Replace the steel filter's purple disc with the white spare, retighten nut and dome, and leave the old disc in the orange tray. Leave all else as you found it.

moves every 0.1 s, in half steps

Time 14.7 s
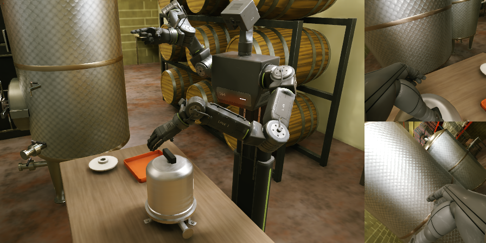C522 R467525520465497406406494535060t513489603i513588604m505537562r492534555l482532550e491511622 L480621493478588542589500545079t513506604i518415606m503415606r489414602l476415588e580611483

L500508500
L497524498
L497540498
L497548498
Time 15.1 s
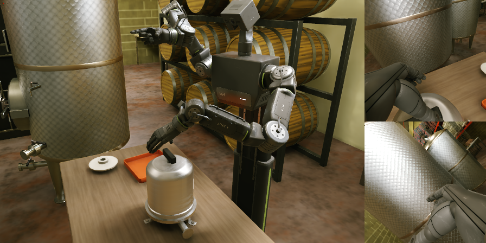C522 R467525520465497406406494535060t513489603i513588604m505537562r492534555l482532550e491511622 L479624492479588542589500545079t513506604i518415606m503415606r489414602l476415588e580612484

L498546499
L500540500
L497528498
L491514496
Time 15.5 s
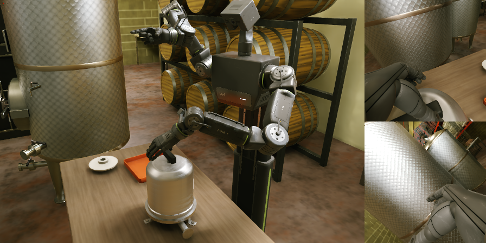C522 R467525520465497406406494535060t513489603i513588604m505537562r492534555l482532550e491511622 L478631492479588542589500545079t513506604i518415606m503415606r489414602l476415588e581615485

L485504494
Ri500499500 L480500491
Rt500506501i500494501 L475500490
Rt500511501i500495501 L470500487500500500500t500494502
